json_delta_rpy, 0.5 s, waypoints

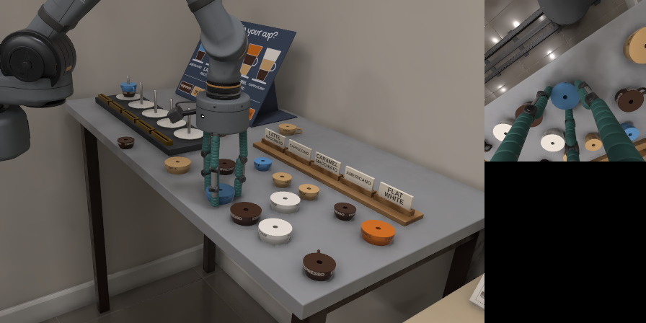R 452 -290 17, 1 0 -100, -17 98 0, 56. Base. Camera -18 -987 444, 55 74 -39, 81 -58 5

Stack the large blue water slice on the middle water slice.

{"arm": {"position": {"x": 3.7, "y": 24.4, "z": 75.6}, "grip": 0.36}, "base": {"forward": 0.0, "left": -0.1, "turn_left": 0.0}}
